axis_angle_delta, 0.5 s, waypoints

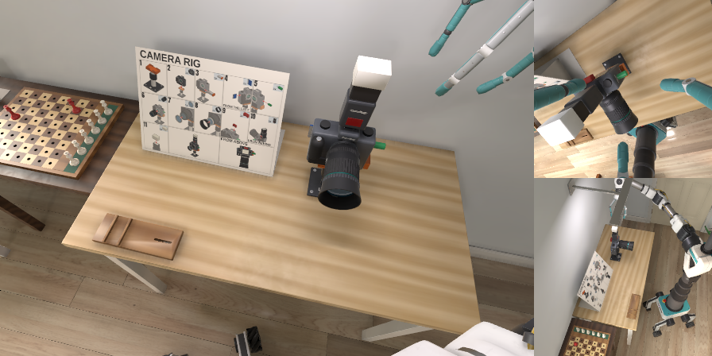R 437 -616 426, 10 24 -97, -99 -5 -12, 107, tips 0 -60 199, 52 30 199, -52 30 199. Base. Camera 116 -181 767, 50 -16 -85, -27 -96 2

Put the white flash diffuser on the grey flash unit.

done
